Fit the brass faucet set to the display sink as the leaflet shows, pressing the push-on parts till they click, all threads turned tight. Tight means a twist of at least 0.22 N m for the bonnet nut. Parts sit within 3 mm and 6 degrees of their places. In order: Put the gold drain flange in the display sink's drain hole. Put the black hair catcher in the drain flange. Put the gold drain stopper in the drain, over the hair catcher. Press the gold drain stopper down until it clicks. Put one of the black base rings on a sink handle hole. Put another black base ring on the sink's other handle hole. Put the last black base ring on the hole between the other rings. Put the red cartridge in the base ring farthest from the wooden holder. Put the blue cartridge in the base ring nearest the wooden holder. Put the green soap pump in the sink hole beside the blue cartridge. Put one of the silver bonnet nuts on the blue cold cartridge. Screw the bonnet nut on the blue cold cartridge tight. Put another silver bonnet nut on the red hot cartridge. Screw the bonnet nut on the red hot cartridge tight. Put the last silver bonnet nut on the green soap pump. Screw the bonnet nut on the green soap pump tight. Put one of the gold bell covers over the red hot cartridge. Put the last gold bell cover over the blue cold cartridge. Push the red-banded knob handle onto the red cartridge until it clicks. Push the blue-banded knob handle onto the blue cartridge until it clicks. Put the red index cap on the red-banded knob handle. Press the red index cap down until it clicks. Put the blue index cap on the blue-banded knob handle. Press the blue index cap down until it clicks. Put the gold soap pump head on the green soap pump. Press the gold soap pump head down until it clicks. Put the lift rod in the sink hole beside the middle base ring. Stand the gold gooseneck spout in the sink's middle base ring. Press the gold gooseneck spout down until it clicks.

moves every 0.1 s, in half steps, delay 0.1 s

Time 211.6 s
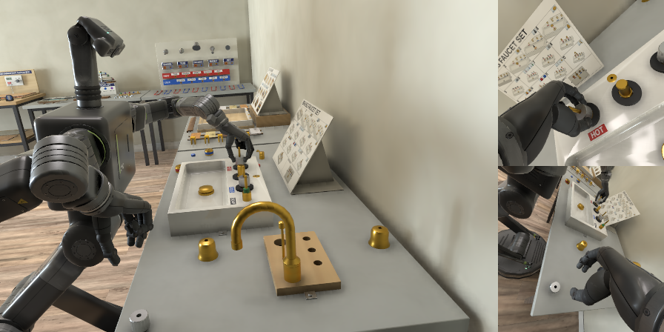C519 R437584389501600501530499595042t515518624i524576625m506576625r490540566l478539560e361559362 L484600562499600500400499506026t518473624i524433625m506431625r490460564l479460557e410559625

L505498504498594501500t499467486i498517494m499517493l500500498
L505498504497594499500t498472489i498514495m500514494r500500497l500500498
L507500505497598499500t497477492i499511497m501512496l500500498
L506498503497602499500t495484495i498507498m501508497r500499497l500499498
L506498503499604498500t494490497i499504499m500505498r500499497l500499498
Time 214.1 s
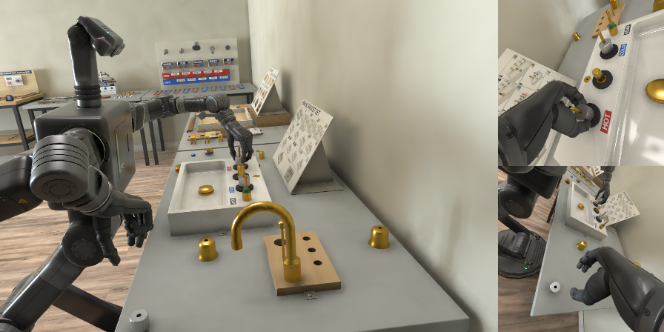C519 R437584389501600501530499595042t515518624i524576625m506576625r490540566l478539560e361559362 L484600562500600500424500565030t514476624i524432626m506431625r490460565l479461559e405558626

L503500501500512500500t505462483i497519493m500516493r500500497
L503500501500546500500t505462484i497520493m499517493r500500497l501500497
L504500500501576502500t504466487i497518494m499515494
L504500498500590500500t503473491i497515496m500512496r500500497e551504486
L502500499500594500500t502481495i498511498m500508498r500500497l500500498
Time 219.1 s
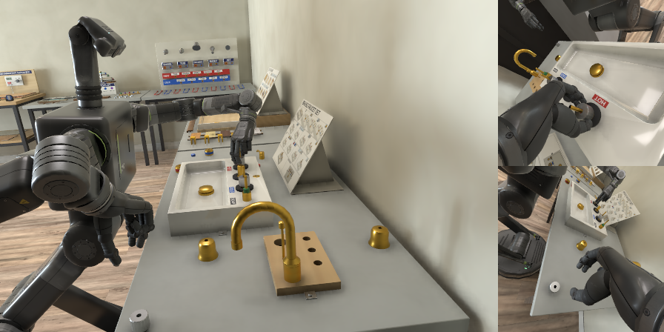C519 R437584389501600501530499595042t515518624i524576625m506576625r490540566l478539560e361559362 L484600563500600501526499597034t518478624i525430626m506428625r491459558l478459553e427561618

L502498499497396499500t497495500i499504500m500505500r499501509l501502507
L502498499497400499500m500505500
L500498500499414498500i499505500m500505500
L502498499499450498500t501490498i499505499m500503499r500500501l500500501
L502500499498482501500t504475492i498512497m500511496r500500497l500499498
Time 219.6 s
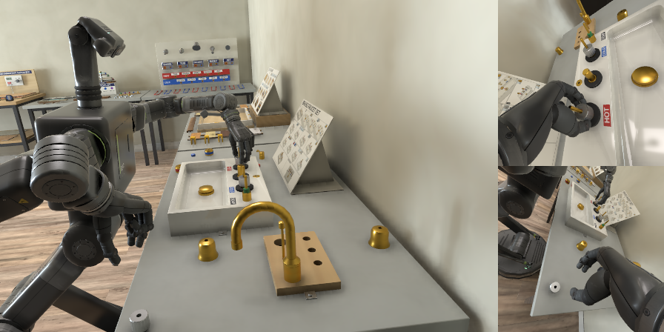C519 R437583389501600501530499595042t515518624i524576625m506576625r490540566l478539560e361559362 L484600563500600500440500580031t514477625i524431626m506430626r490460566l479461559e408558626

Lt505463485i498518494m499517493
L503500501500500500500t505466487i498516495m499515494r500500497l501500497
Li498517494m499516494r500500497l501500498
L504498498500502500500t504471490i498515496m500513495l501500498
L504500498501528502500t503477493i498512497m501510497r500500497l500500498
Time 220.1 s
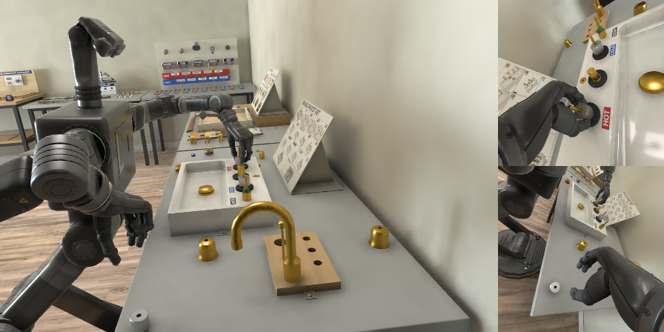C519 R437583389501600501530499595042t515518624i524576625m506576625r490540566l478539560e361559362 L484600563500600500434500575027t515474624i524432625m505432625r490460562l479461556e406558626

L502500499501566502500t503483496i498509498m501507498r500500497l500500498e535502490
L502500499498592501500t502489498i498506499m501504499l500500498
L502500499498604501500t501491498i499505499m500503499r500499497l500499498
L502500499500606500500t500493498i499504499m500502499r500499498
L502500499500608500500t499494499m500501500r500498499l500499499e586510458
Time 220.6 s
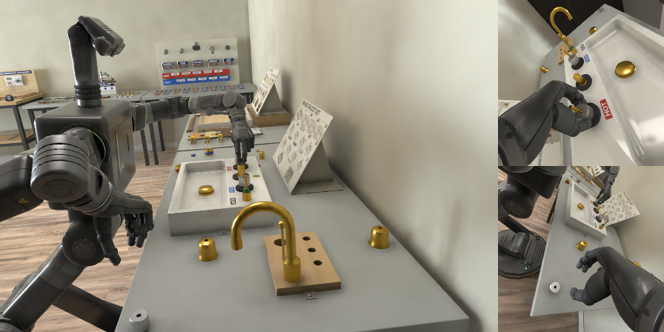C519 R437584389501600501530499595042t515518624i524576625m506576625r490540566l478539560e361559362 L484600563500600500485500599028t516476625i524432626m506432625r490460558l479460553e417560623

L500500500500608500500t500497500i500502500r500500501
L500500500500608500500t500499500i500500501m501500500r500501501l500501501
L503500501500560500500t500501500i500499500m500499500l500501501
L503500501501480502500i500498500m500498500e487494509
L499500503503418501500t499501500i500498500m500497500
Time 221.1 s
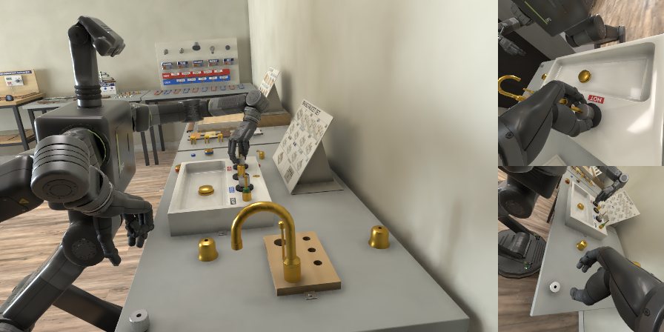C519 R437584389500600501530499595042t515518624i524576625m506576625r490540566l478539560e361559362 L484600562500600499565501576032t517478625i524431626m506431625r490460558l478460553e436562612

L497500504502396499500t500502500i500497500m500497500
L497498504500392500500t499504500i500496500m500496500r500500502l500500502
L499498503500392500500t499502499i500497499r500500504l500500503e409486543
L501500502500394500500r500501504l500500503
L503500501499398498500r500500502l500500503
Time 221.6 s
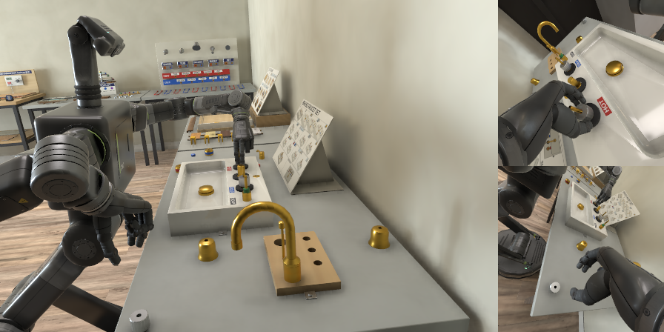C519 R437584389501600501530499595042t515518624i524576625m506576625r490540566l478539560e361559362 L484600563499600501486499599040t516481625i524426626m506426625r490460560l478460555e417560622

L502498499499402498500t499499500r500500502
L500498500499408498500r500500502
L502500499500410500500l501500502
L503500501500410500500r500499503l501501502
L503500501500406500500e522496495
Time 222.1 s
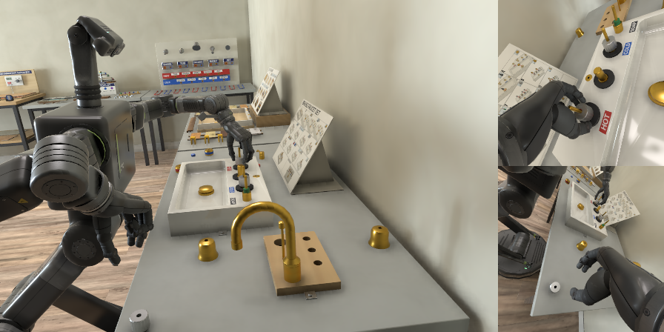C519 R437583389501600501530499595042t515518624i524576625m506576625r490540566l478539560e361559362 L484600563500600500416500554039t515480624i524426625m506426625r491461564l478460558e405557626

L503500501500402500500
L504498500500396500500m500501500
L504498500500394500500t500495500i500505500m500505500
L503500501500394500500e602504453
L503500501501446502500t500495500i500505500m500505500
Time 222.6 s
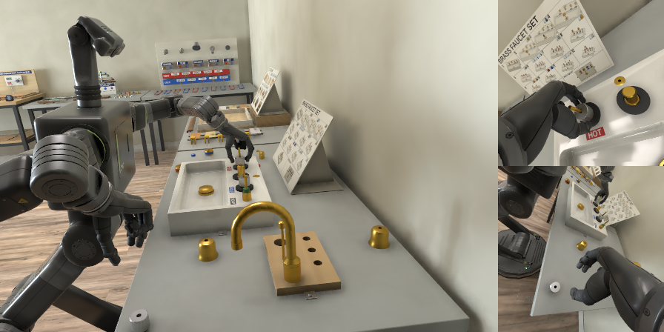C519 R437584389501600501530499595042t515518624i524576625m506576625r490540566l478539560e361559362 L484600562500600499405500469037t515479624i524427625m506427625r491460566l479461560e418558622

L504500503501526502500t500499500i499500500m500501500
L500502504501584502500t502483496i499507498m500508497r499500498l500500499
L497500504500604500500t503468489i498514496m500515494r500500497l500500497
L500500504500606500500t503460483i498519494m499519492l501500497
L502500504499600498500m499519492r500500497
